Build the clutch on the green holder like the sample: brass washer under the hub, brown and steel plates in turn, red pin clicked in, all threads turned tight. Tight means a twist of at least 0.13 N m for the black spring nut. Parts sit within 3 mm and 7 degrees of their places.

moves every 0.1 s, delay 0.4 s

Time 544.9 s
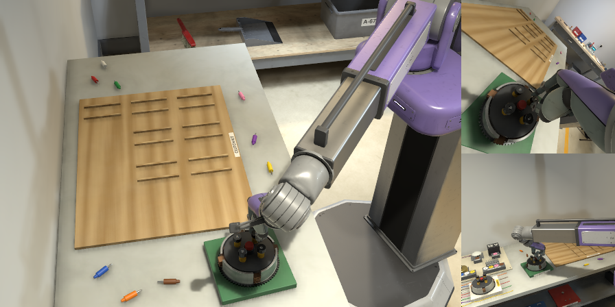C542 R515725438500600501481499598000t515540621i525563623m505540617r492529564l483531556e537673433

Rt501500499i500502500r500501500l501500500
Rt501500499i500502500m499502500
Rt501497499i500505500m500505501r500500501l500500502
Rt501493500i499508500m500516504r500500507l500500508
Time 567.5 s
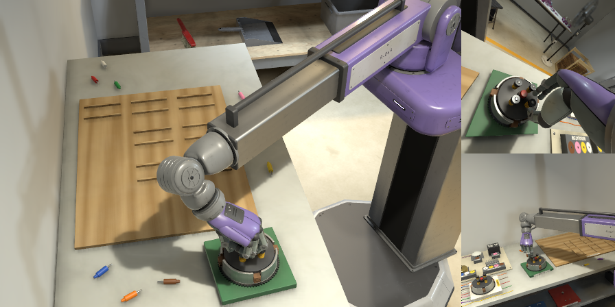C542 R506722426500600500599500487029t516525622i524569623m506569623r491532578l482532570e496670444

hold
R500501501
R500503501499500500500
R501504501
R501504501
R501504501
R500503501
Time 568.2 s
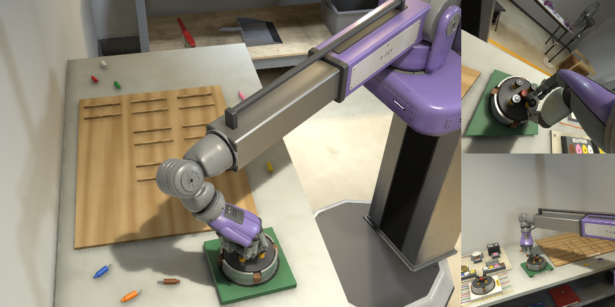C542 R506722426500600501599500489029t516525622i524569623m506569623r491532578l482532570e496670443

R501501501
hold
hold
R500499501
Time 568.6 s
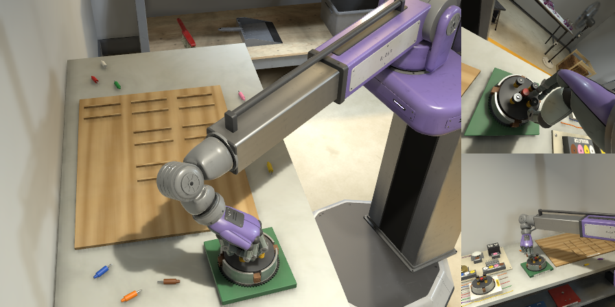C542 R506724426500600500599500489029t516525622i524569623m506569623r491532578l482532570e496672443

hold
Rt499504500i500495500m500496500
Rt499505500i500494500m500494500
Rt500505500i500493500m500494500
Rt500505500i500493499m500494500
